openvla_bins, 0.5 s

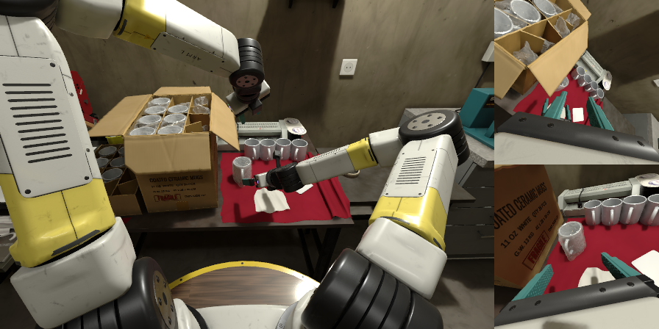R 45 57 956, -34 7 94, 91 -21 34, 110. L 7 -157 731, 4 18 98, 83 -56 7, 46. Camera 1420, 0 -82 -57

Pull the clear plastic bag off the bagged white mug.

102 132 155 171 142 153 255 128 136 163 94 117 124 108
